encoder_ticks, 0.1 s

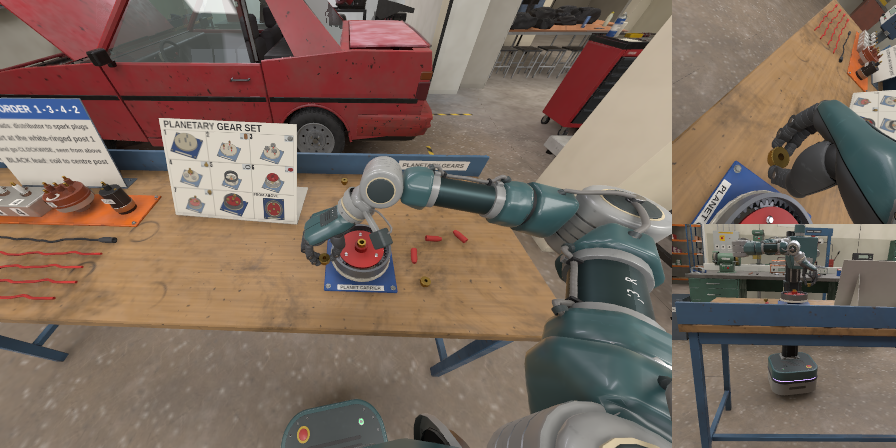R joints 83 54 -84 121 99 -57 -22, 415 -36 961, 1 0 -100, 8 100 1, 17, tips 15 29 125, 24 62 126, 6 62 125, -10 43 56, -22 42 51. Torso joints 671. Base. Head -9 48. Camera 131 -16 1390, 66 -11 -74, -16 -99 0
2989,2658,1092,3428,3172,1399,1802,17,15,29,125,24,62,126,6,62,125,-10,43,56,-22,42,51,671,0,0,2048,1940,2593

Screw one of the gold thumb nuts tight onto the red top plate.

2972,2683,1126,3341,3293,1321,1577,3,17,47,120,22,53,123,6,55,123,-10,43,56,-21,41,51,671,0,0,2048,1940,2593
